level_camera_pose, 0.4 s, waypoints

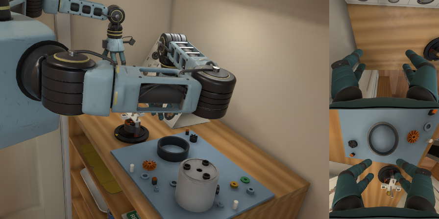R 47 431 870, 0 100 1, -73 1 -69, 50, tips 19 -33 131, 19 33 131, -19 33 131, -19 -33 131. L -170 417 1191, 0 100 -1, 52 -1 -85, 91, tips 18 53 131, 19 -54 131, -19 -53 131, -19 53 131. Base. Camera 577, 5 44 90, 99 -10 0
R512608468500600501427501431050t500500500i500500500m500500500r500500500 L457604548500600499552499415091t500500500i500500500m500500500r500500500 B500500500

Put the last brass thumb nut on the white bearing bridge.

R533610447500600500474500404051i500501500
